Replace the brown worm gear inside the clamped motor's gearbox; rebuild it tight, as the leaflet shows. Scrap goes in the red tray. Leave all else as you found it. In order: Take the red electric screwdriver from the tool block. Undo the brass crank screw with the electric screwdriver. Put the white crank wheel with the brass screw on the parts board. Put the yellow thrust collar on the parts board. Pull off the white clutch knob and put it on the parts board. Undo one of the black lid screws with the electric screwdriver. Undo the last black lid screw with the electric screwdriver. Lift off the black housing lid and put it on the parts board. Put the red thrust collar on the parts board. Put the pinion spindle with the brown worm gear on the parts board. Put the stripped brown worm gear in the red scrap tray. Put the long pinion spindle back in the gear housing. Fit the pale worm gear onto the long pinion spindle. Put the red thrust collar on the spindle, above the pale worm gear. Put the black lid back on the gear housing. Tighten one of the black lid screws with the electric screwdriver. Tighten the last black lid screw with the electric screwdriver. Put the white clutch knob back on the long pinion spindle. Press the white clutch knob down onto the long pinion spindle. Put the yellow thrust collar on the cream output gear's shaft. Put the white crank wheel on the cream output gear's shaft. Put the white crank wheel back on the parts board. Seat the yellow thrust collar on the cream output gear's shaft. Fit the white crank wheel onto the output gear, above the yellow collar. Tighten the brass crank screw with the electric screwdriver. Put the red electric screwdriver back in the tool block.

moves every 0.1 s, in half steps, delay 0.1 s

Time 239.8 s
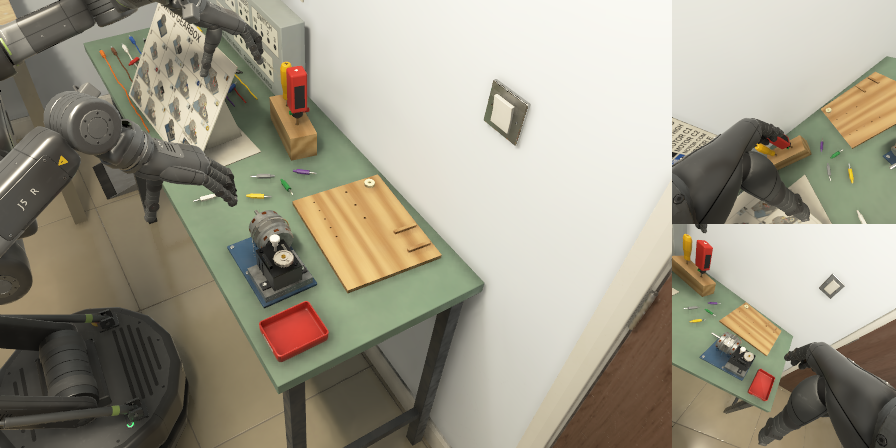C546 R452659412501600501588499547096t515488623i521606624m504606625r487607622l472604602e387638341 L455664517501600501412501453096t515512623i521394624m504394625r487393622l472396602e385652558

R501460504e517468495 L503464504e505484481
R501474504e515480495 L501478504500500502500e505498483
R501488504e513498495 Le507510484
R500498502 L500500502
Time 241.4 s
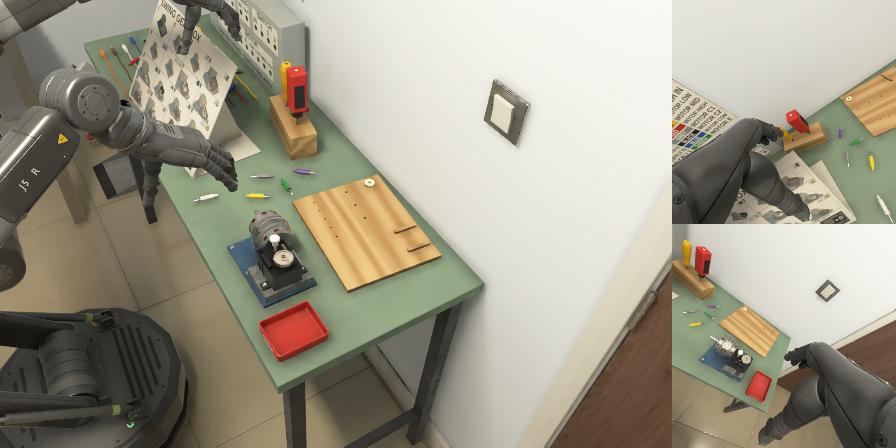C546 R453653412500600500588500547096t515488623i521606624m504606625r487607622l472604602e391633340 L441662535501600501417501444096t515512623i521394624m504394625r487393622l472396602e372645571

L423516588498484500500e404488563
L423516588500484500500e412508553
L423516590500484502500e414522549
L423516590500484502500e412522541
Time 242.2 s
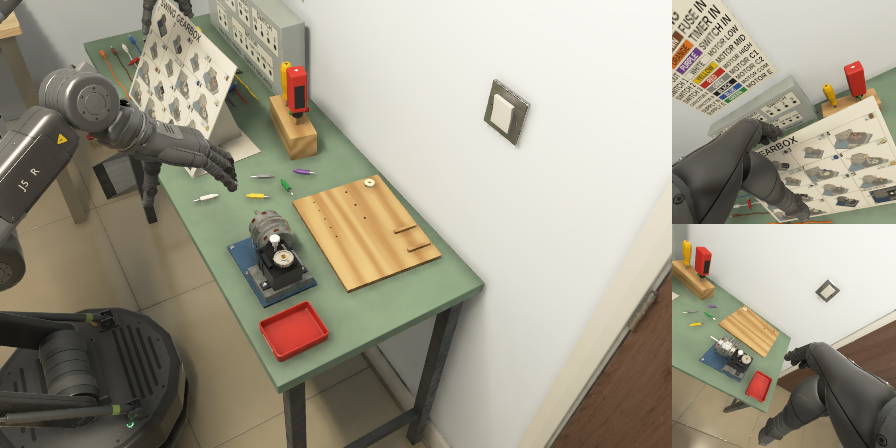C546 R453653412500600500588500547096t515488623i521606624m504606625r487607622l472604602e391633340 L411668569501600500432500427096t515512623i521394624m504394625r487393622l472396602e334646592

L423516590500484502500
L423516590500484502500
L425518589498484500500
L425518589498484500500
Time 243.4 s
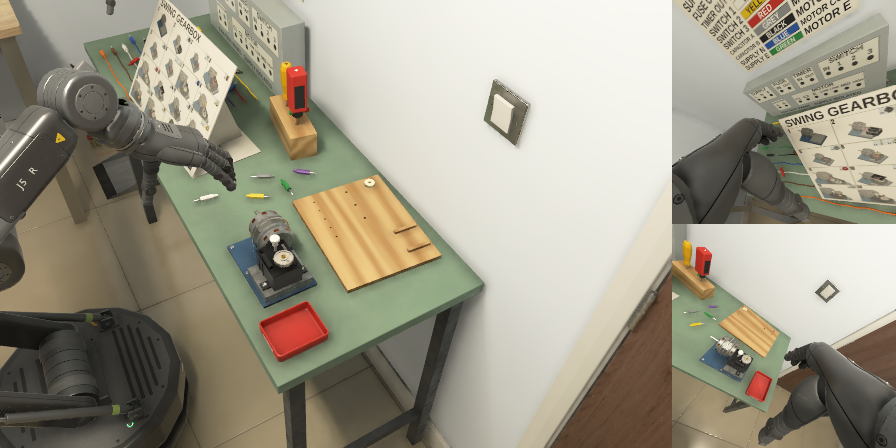C546 R453653412500600500588500547096t515488623i521606624m504606625r487607622l472604602e391633340 L379676606500600500450500413096t515512623i521394624m504394625r487393622l472396602e292655591

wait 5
R504502499
R508510499502502502500
R512522500507502503500e513530495
R517534503509504504500e524544496
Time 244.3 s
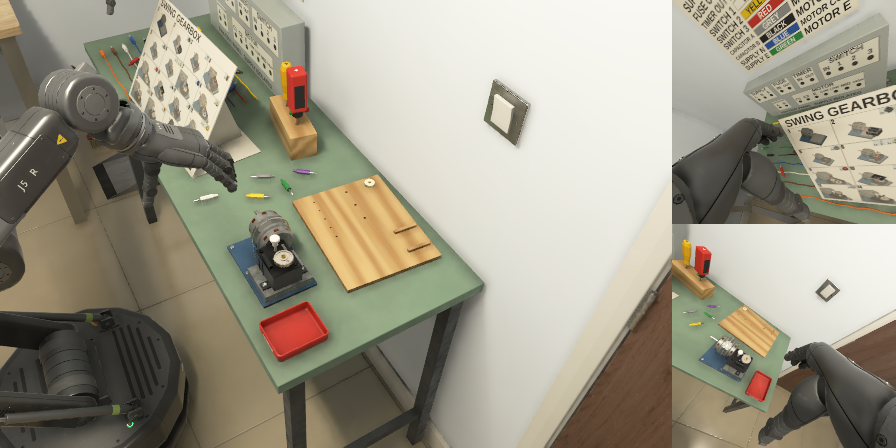C546 R453654412500600500589500546096t515488623i521606624m504606625r487607622l472604602e391633339 L379676605500600500450500413096t515512623i521394624m504394625r487393622l472396602e293655591

R520546510509504506500e532552498
R524554520510502508500e539554503
R524560532508500509500e551560509 L502500502
R523562547507498507500e560566515
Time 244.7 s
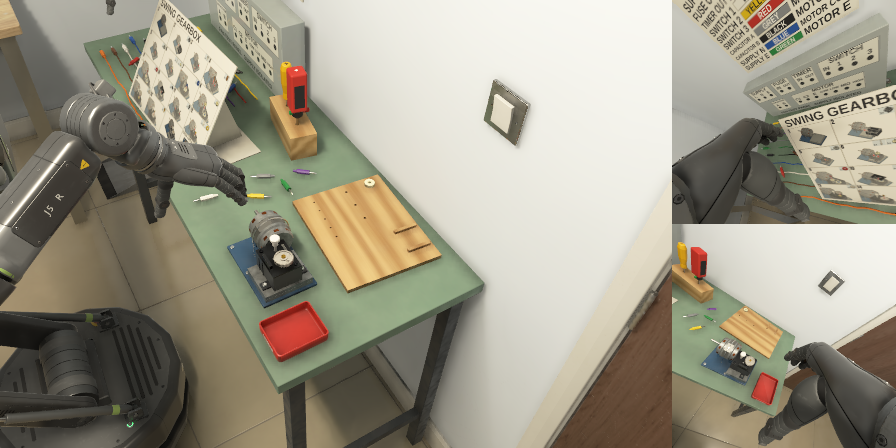C546 R456662414496600507590501544096t515488623i521606624m504606625r487607622l472604602e397643339 L379676605500600500450500413096t515512623i521394624m504394625r487393622l472396602e293655591

R522562561505496505500e568564526
R518556574503492504500e572556535
R512554583498490502500
R505546591498486498500e579544554
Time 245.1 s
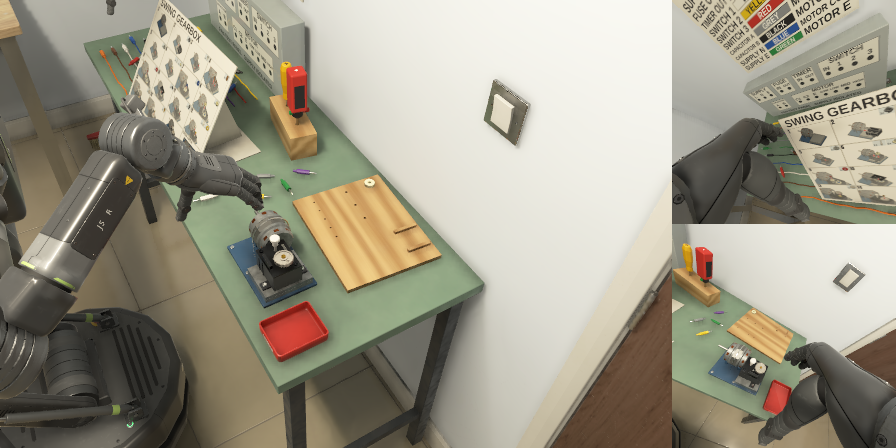C546 R460674425491599511588503547096t515488623i521606624m504606625r487607622l472604602e410655344 L379676605500600500450500413096t515512623i521394624m504394625r487393622l472396602e293655591

R501538591495486495500e566510549
R498526586492486491500e561492552
R494520576492488491500e554492551 L500496500
R492518567492488491500e548494550
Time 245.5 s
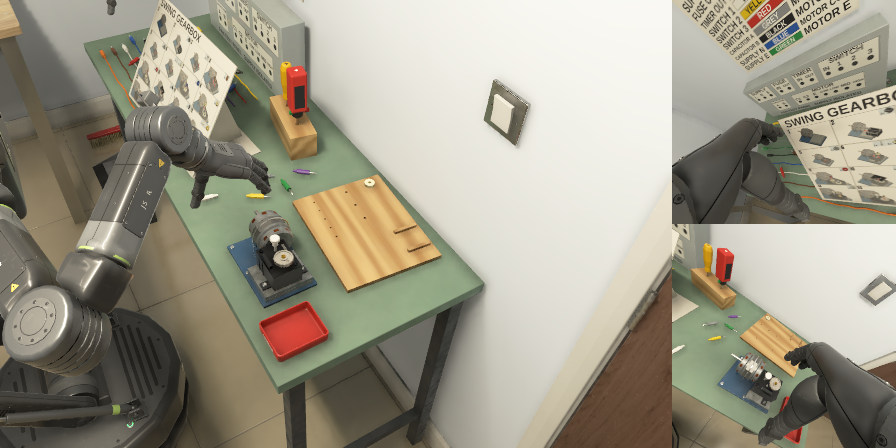C546 R461682443493600507584502555096t515488623i521606624m504606625r487607622l472604602e424660354 L379676606500600500450500413096t515512623i521394624m504394625r487393622l472396602e293655591

R492510554492490491500e538488542
R493506540494492491500e526486532
R494504523497496494500
R498502511499498496500
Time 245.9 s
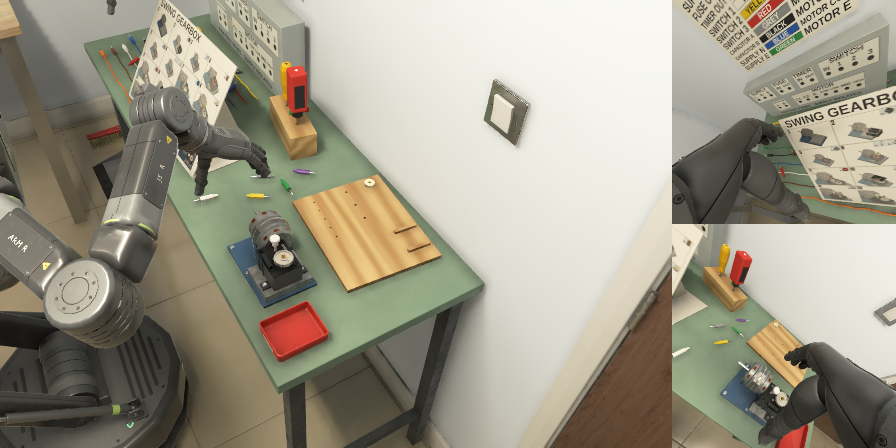C546 R460685454499600501580501561096t515488623i521606624m504606625r487607622l472604602e432658363 L379676606500600500450500413096t515512623i521394624m504394625r487393622l472396602e293655591

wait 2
R500498500
hold
B500499500
B502493501
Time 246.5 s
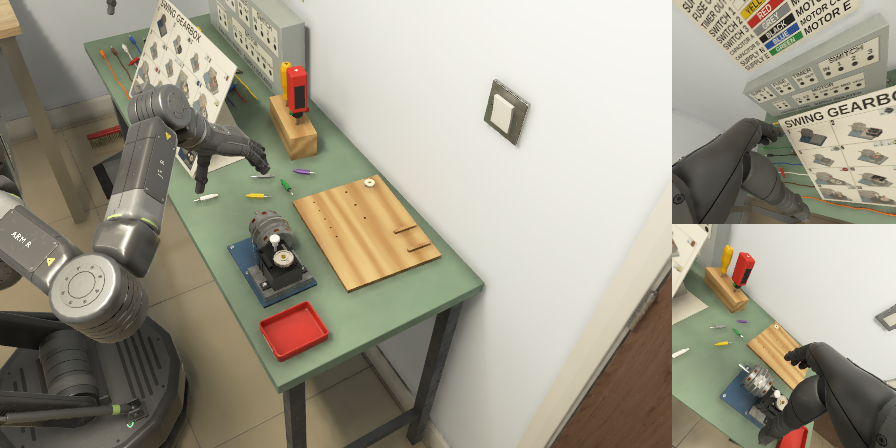C546 R459685456500600500579500561096t515488623i521606624m504606625r487607622l472604602e433658364 L379676606500600500450500413096t515512623i521394624m504394625r487393622l472396602e293655591

B506482502
L503496495500500500500 B510469503
R510504490500500502500 L510496490 B514457504
B518448505
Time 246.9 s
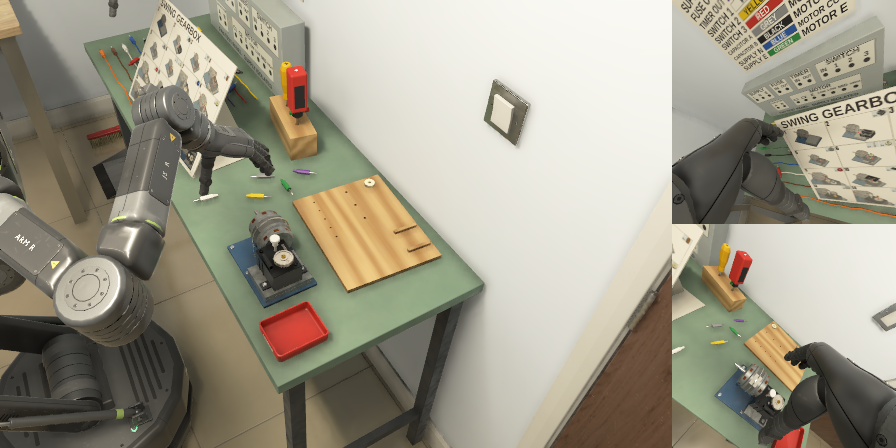C546 R463684452501600500579499562096t515488623i521606624m504606625r487607622l472604602e438658359 L382676602501600499451500413096t515512623i521394624m504394625r487393622l472396602e297655586

B520442506
B521438507
B520438507
B519442506
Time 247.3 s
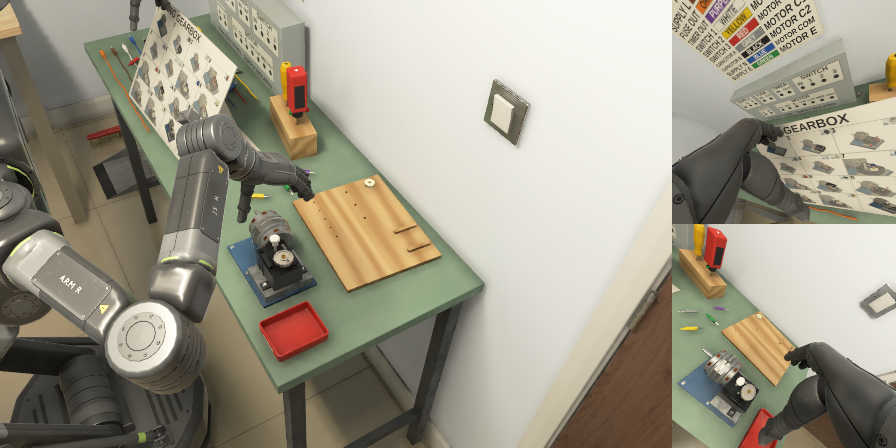C546 R483685436500600500578500563096t515488623i521606624m504606625r487607622l472604602e458658344 L399676584500600500452500412096t515512623i521394624m504394625r487393622l472396602e313655569

B517448505
B514456505
B511467504
B507480502
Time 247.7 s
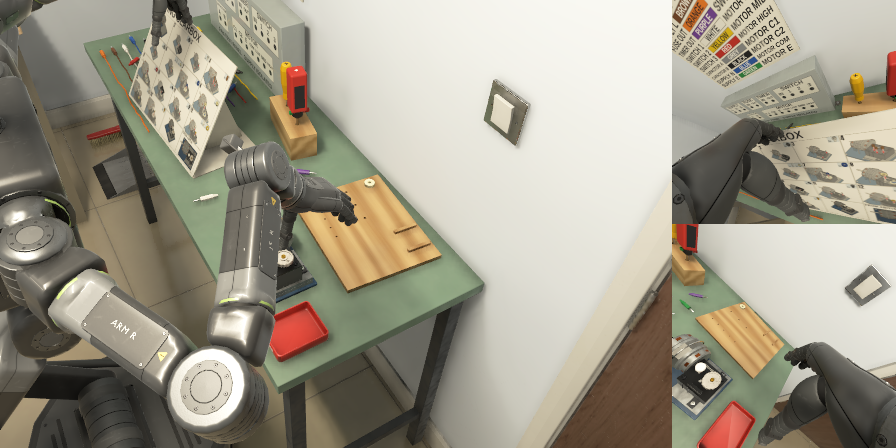C546 R500685422500600500577500564096t515488623i521606624m504606625r487607622l472604602e477658330 L414676569500600500454500411096t515512623i521394624m504394625r487393622l472396602e328655552

hold
hold
hold
hold
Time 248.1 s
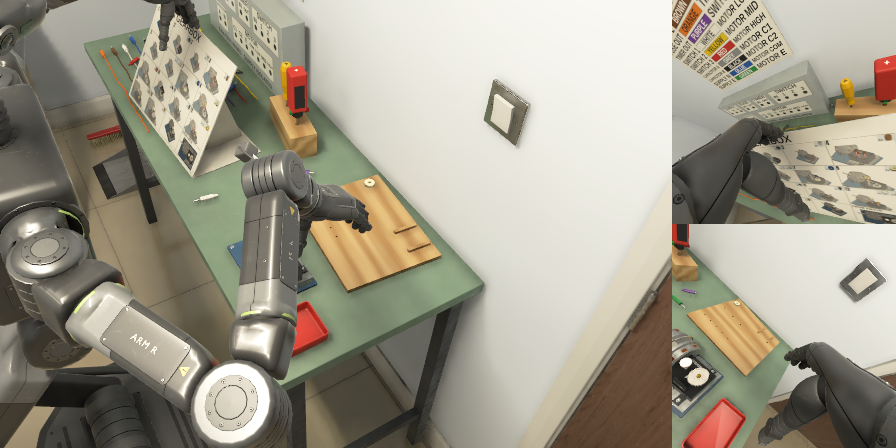C546 R504685420500600500576500565096t515488623i521606624m504606625r487607622l472604602e482658328 L418676566500600500454500411096t515512623i521394624m504394625r487393622l472396602e331655548

hold
hold
R502500498
hold
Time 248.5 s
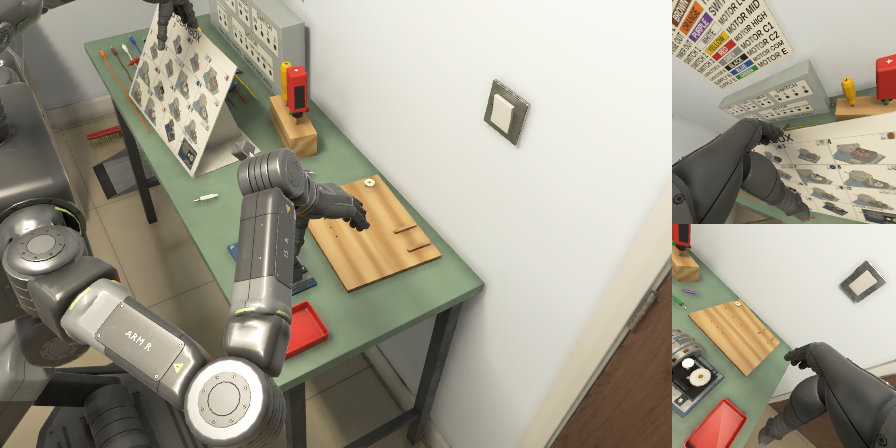C546 R504685420500600500576500565096t515488623i521606624m504606625r487607622l472604602e481658327 L417676566500600500454500411096t515512623i521394624m504394625r487393622l472396602e331655548

hold
hold
Ri499500500m500490500r500497501
Ri497500500m500466493r500476499l501488505
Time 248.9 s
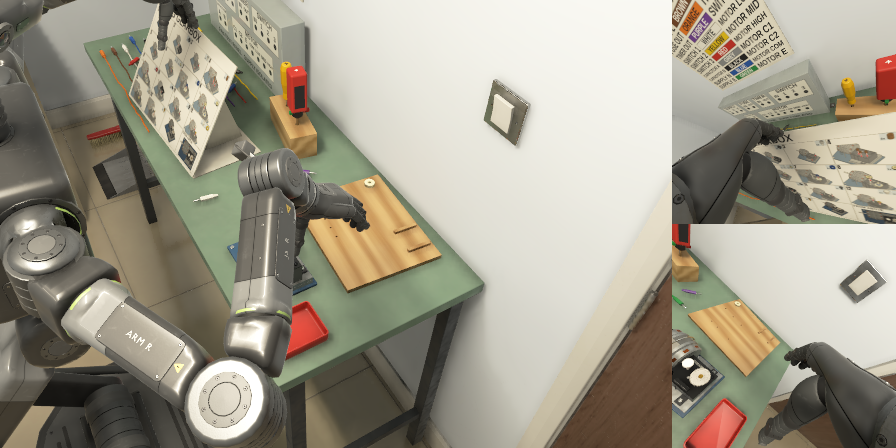C546 R504685420500600500576500565096t515488623i521606624m504606625r487607622l472604602e481658327 L417676566500600500454500411096t515512623i521394624m504394625r487393622l472396602e331655548

Ri495500500m501445471r501442481l505457504
Ri495500500m502450457r502439455l507437481
Rm502471461r503460449l506449455
Rm501491479l502476457
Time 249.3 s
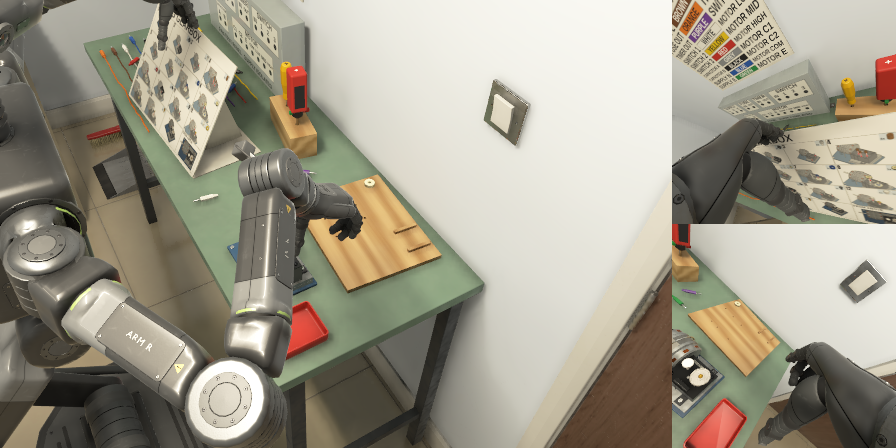C546 R504685420500600500576500565076t515488623i517605624m505553600r488552604l476562606e481658327 L417676566500600500454500411096t515512623i521394624m504394625r487393622l472396602e331655548

Rm501498492r501499487l500498476
Rm500500494l500500494
Rr500501496l501501496
Rm500500497
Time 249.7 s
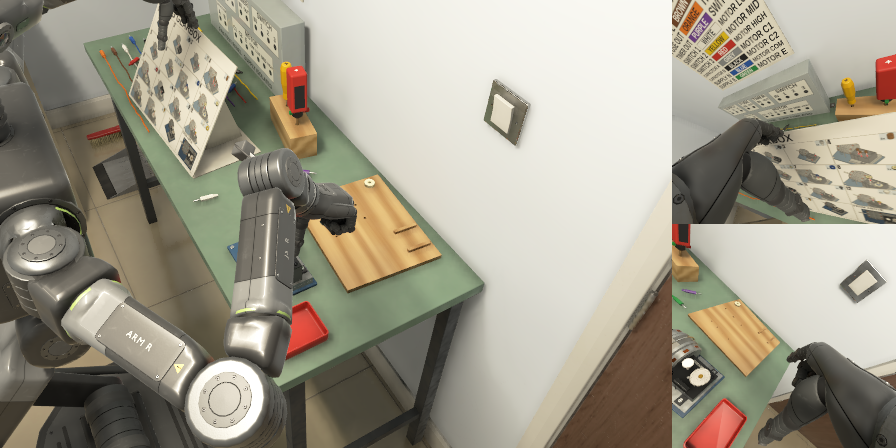C546 R504685420500600500576500565072t515488623i515605624m506544577r490540570l478539563e481658327 L417676566500600500454500411096t515512623i521394624m504394625r487393622l472396602e331655548

Rt500503501i500493502 L504498497t500497501i500503501m500503500r500503500l500502501
R500500502505500505500t500505502l500500499 L513496495500504500500t500492501i500508501m500509500r500509500l500506503
R499500506510498510500 L527492493500510500500t500489501i500511501m500512500r500512500l500508504
R500500510515498515500t500504501 L539490491500514500500t500489500i500512500m500512500r500512500
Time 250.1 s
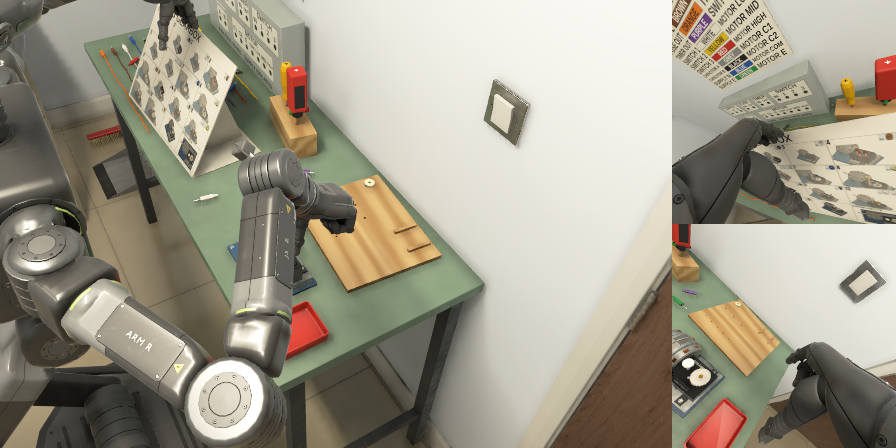C546 R503685420499600501576500565067t515490624i515600625m506544574r490541566l479539560e481658327 L418676566500600500453500412096t515509624i521398625m504397625r488397622l472398604e332655549

R498502513520496519500t500503501i500497501 L544488488500516500500t500495501i500502500m500501500r500505500l500505502
R499504516525496524500t500509502i500491502m500500498r500500498l500500498 L552488486500518500500t500481501i500509501m500505500r500504500l501504502
R497504519528496527500t500502500i500499500m500500499r500499500l501500500 L558488483500520500500t500497500i500501500m500501500
R497502519528496527500t500507501i500494501m500500498r500500499l500500499 L568492481502522500500t500485499i500509500m500506500
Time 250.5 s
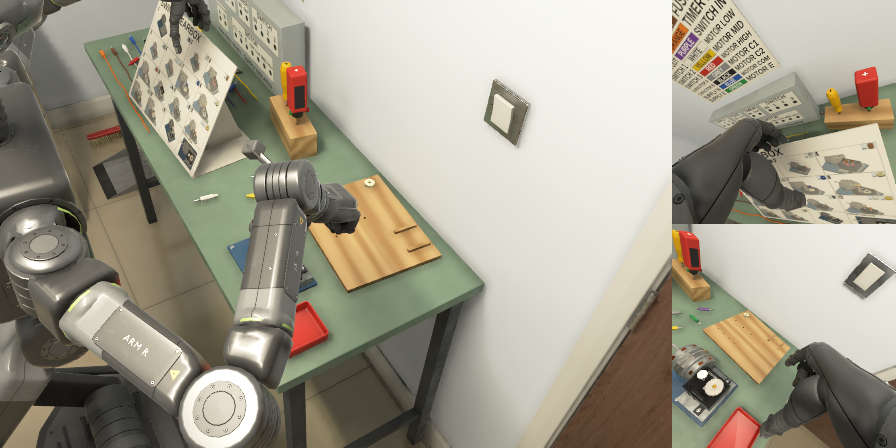C546 R503686423486598513575502567060t515495625i515596627m506544574r490541566l479539559e479659325 L427674564500600499444499417076t515497625i521407626m504406625r488407622l472405607e339654551

R497504519528496527500t500513501i500488501m500500497r500500497l500500498 L574498480502526500500t500507499i500498499m500501500
R497504519528496527500t500517501i501482501l500500497 L576502482500526500500m500501500
R498504521530496529500t500496499i500505499m500500502r500500501l500500501 L578504481500526498500
R496504521530496529500t500487498i500516498r500500502l500500502 L578504479500528498500
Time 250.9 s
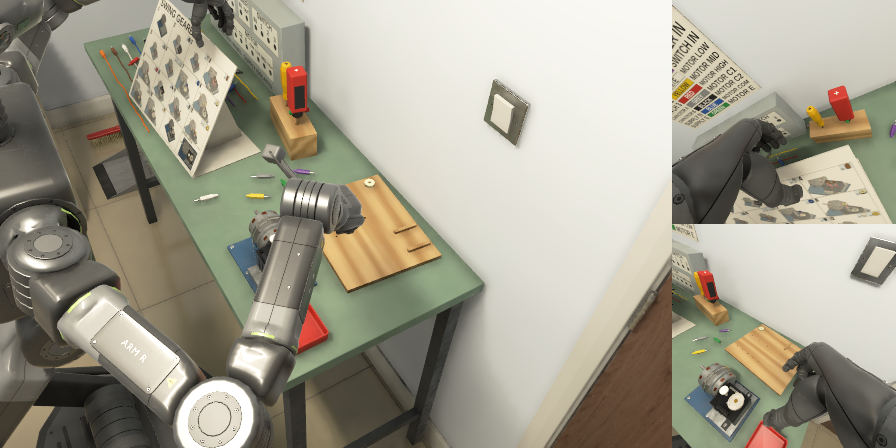C546 R502686428468590530572503569040t515509627i515583628m506544571r490540563l479539557e478662323 L441673561499600500431500427068t515493625i521411625m504410625r488409622l473407608e351654552

R496506521530496527500l500500502 L578504479500528498500
R496506521528496527500i500507498r500500502l500500501 L576502480500526500500e558492497
R496506521528496527500 L578502479502526500500e560492495
R496504521530496527500 L576502480502526498500
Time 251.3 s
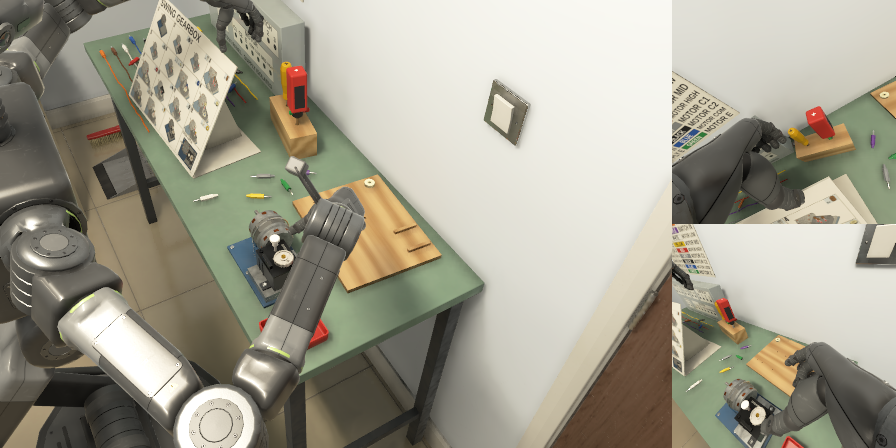C546 R500687433450574545570503572060t515496625i515598626m506544574r490540565l478539559e477665322 L456675557500600499419499442072t515497625i521409625m504410625r488409622l473407608e363654553

R494506522530496527500 L574508482500526498500
R494506522528496527500 L570510485500524498500
R494508522528496527500 L567516487500520500500
R494506522527496525500 L558520493502514500500
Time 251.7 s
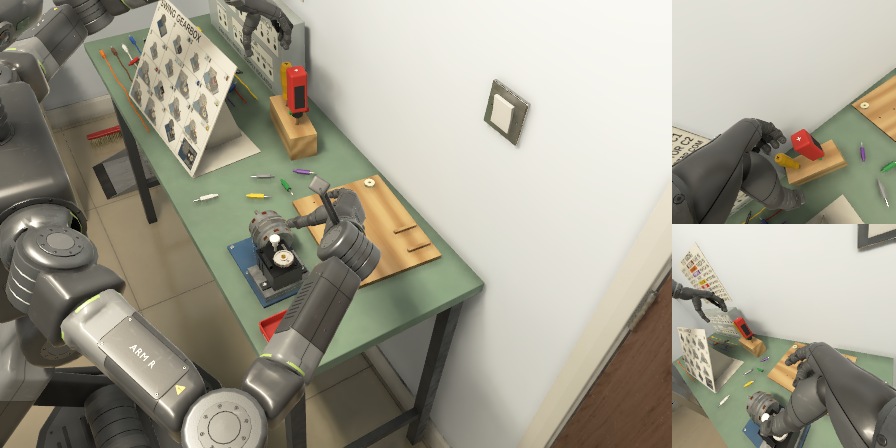C546 R499688438437554556567502574060t515496625i515598625m506544574r490540566l478539559e477670323 L472676553500600500410500457072t515497625i521409625m504410625r488409622l473407608e375654551

R494504520525496524500 L547522499502510498500
R493504516520496521500 L537518503502506498500
R494502511515498515500e504520511 L529516505500504498500
R496500509510498510500 L523512504
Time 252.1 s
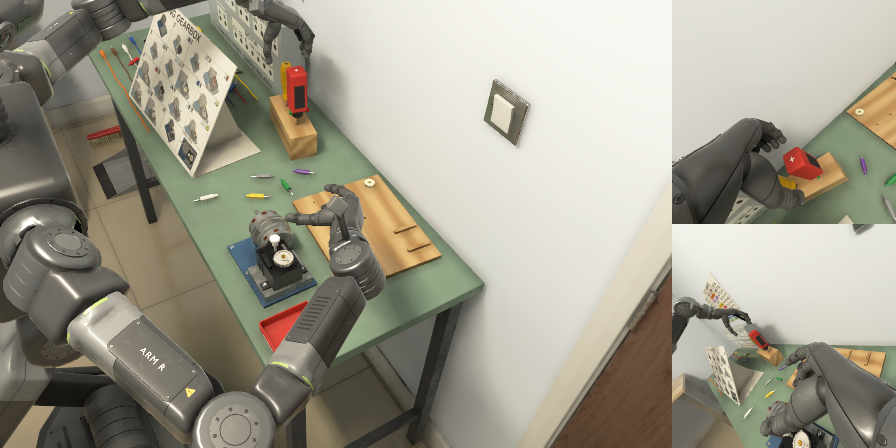C546 R498688442428533561565501576060t515496625i515598625m506544574r490540566l478539559e477677326 L482681553500600500407500464072t515497625i521409625m504410625r488409622l473407608e384655548

R497498505 L517512503500502500500
R496498503503500504500 L509504502
hold
hold
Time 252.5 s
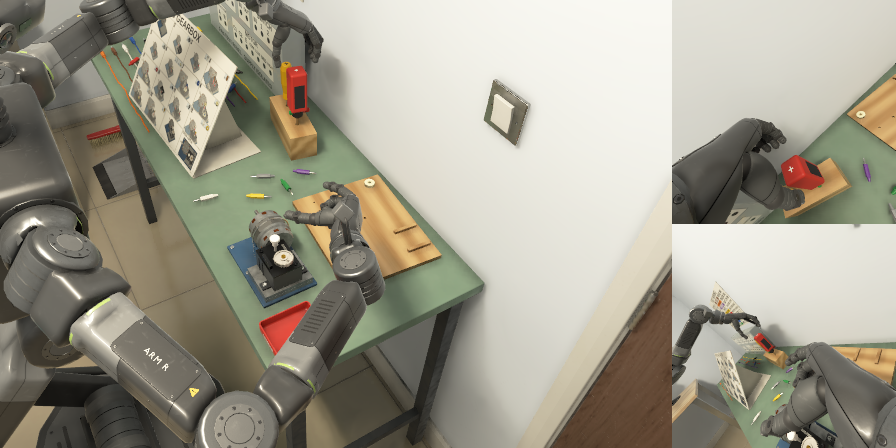C546 R498688443426526562564500577060t515496625i515598625m506544574r490540566l478539559e478679327 L486683554500600500406500466072t515497625i521409625m504410625r488409622l473407608e388656547

hold
hold
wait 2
R496496499 L496496499
L494496499
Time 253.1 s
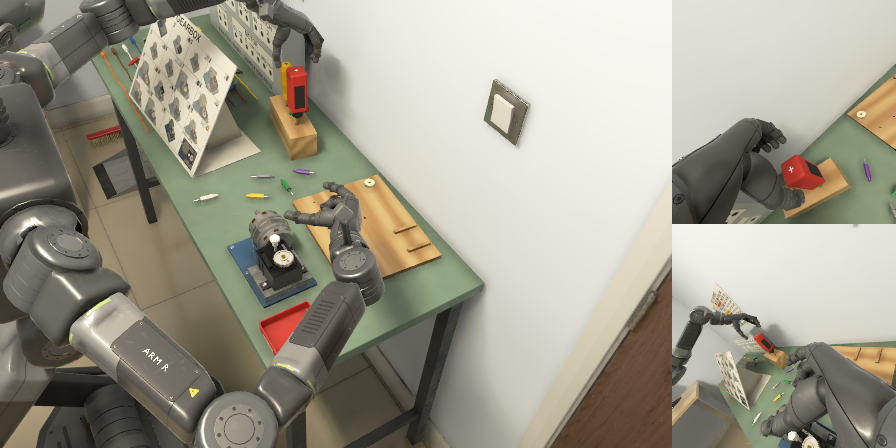C546 R498688443426525562564500577060t515496625i515598625m506544574r490540566l478539559e478679327 L486683554500600500406500466072t515497625i521409625m504410625r488409622l473407608e388657547

hold
R498498500
hold
hold
L498506500
